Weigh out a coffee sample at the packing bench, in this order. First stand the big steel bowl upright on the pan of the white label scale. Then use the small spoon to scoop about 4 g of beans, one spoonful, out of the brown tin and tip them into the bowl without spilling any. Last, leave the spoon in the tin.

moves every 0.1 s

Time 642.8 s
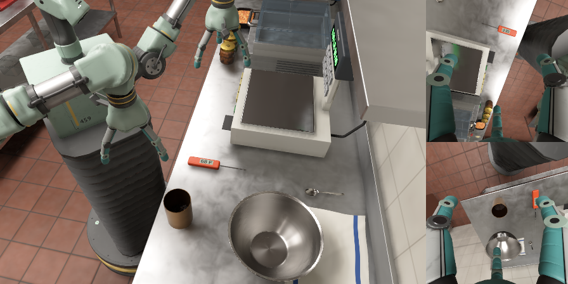C549 R452642374500600500584500555142t500418647i571541647m429541647e389596344 L506623445500600500416500445142t500582647i571459647m429459647e496582512

R498499500 L498499500
R498497500 L498497500
R498491500e501493500 L498491500e501492498
R498483501e501485500 L498482501e501484498
R498473501e501475501 L498473501e500475498
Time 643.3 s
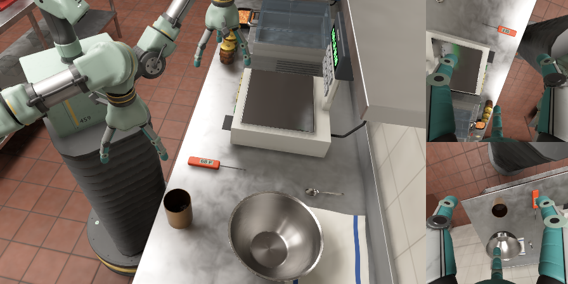C549 R451640374500600500584500555142t500418647i571541647m429541647e389594344 L506621444500600500416500445142t500582647i571459647m429459647e495581512

R498465501e501469502 L498465501e498468497
R498464501e501467502 L498463501e498467497
R499465500e501468502 L498465500e499467497
R499468500e501470501 L498468500e501469498
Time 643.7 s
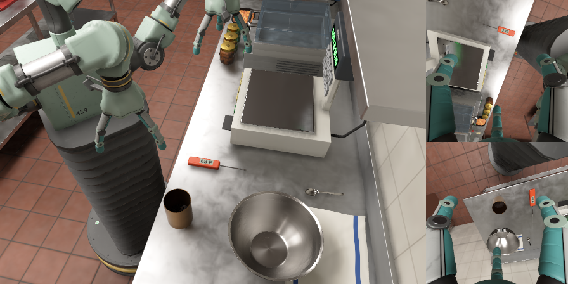C549 R451629374500600500584500555142t500418647i571541647m429541647e389584345 L506611445500600500416500445142t500582647i571459647m429459647e495571511

R499470500e502471500 L499470500e502470498
R498470500e501471499 L499470500e502470498
R498470501e501471499 L499470501e502470499
R498469501e501471499 L498469501e502470499
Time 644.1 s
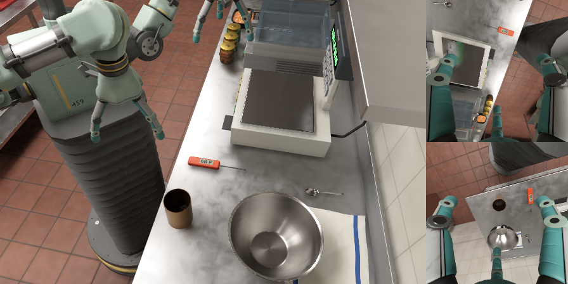C549 R452620374500600500584500555142t500418647i571541647m429541647e389575345 L506602444500600500416500445142t500582647i571459647m429459647e495562511

R498470501e501471499 L497470501e502470499
R498474501e502474498 L497473501e504473499
R498481500e502480497 L498480500e506479499
hold
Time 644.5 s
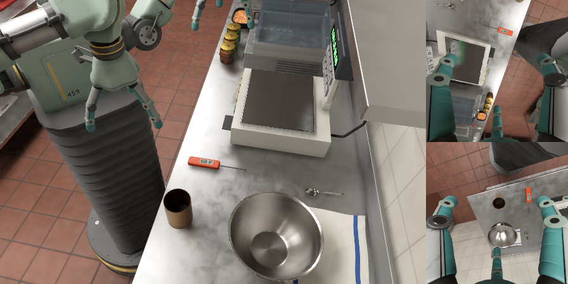C549 R452612374500600500584500555142t500418647i571541647m429541647e389567344 L505594445500600500417500445142t500582647i571459647m429459647e495554512

L499495500
hold
hold
hold
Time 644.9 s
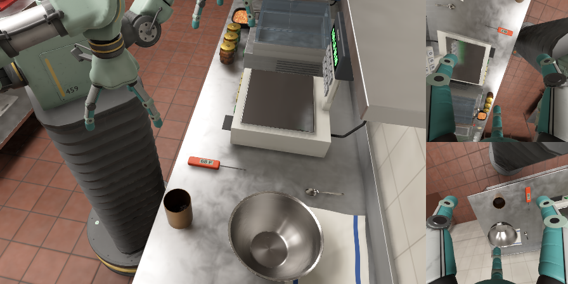C549 R452612374500600500584500555142t500418647i571541647m429541647e389566344 L506593445500600500416500445142t500582647i571459647m429459647e496553512

hold
L497499501t500497500i497502500m503502500
L498501500t500488500i490506500m510506500
L498501500t500488500i490506500m510506500
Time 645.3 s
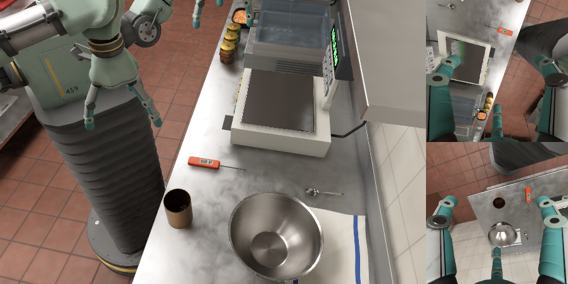C549 R452611374500600500584500555142t500418647i571541647m429541647e389565344 L506593445500600500416500445140t500578647i567461647m433461647e496553512

Lt500490500i490505500m510505500
Lt500493500i491505500m509505500
Lt500494500i490506500m510506500
Lt500495500i491506500m509506500
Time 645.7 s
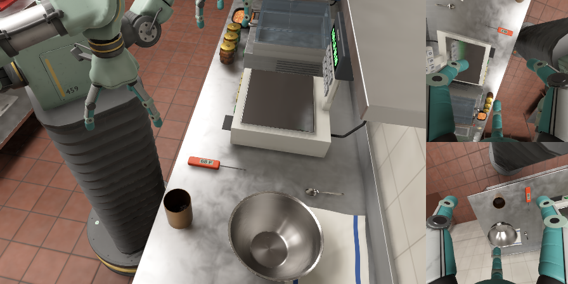C549 R452611374500600500584500555142t500418647i571541647m429541647e389565344 L506594445500600500416500445109t500565647i553469647m447469647e496553512

Lt500494500i491506500m509506500
Lt500493500i490506500m510506500
Lt500492500i490505500m510505500
L497498501t500492500i490505500m510505500
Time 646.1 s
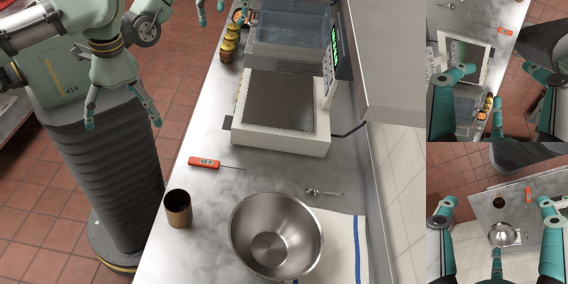C549 R452611374500600500584500555142t500418647i571541647m429541647e389565344 L506593445500600500416500445087t500557647i542476647m458476647e496553512

L497497501t500492500i490506500m510506500
L496497501t500492500i490506500m510506500
Lt500492500i495503500m505503500
Lt500489500i496502500m504502500
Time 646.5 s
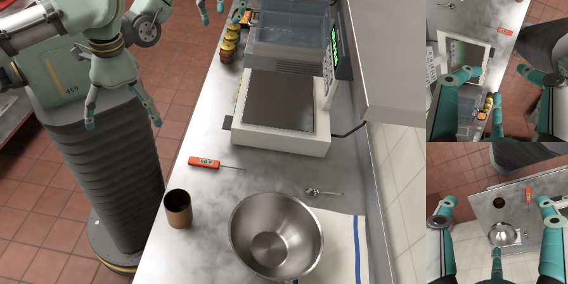C549 R452611374500600500584500555142t500418647i571541647m429541647e389565344 L505593445500600500416500445067t500548647i533481647m467481647e496553512

Lt500488500
R498499501 Lt500495499i491505498m509505498
Lt500499500i499501500m501501500
Lt500497500
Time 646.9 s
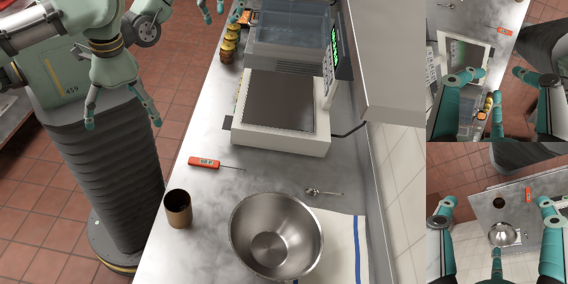C549 R452611374500600500584500555142t500418647i571541647m429541647e389565344 L505593445500600500416500445053t500539647i528484646m472484646e496553512

L500499501
L503501503499499500500t500497500
L508504505498499500500
L514507508496498500500
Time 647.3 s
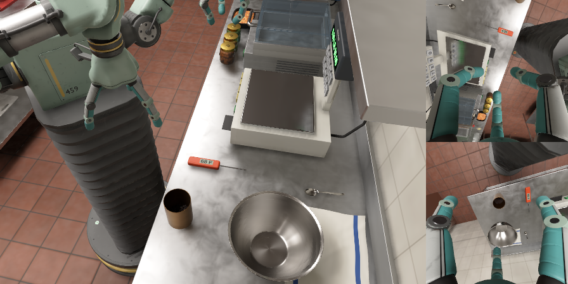C549 R452611374500600500584500555142t500418647i571541647m429541647e389565344 L506594445499600500417499445055t500536647i531482647m469482647e496554513

L519511511495498500500e508517513
L524516513494498501500e510522516
L529521515494498501500
L533527515493498502500
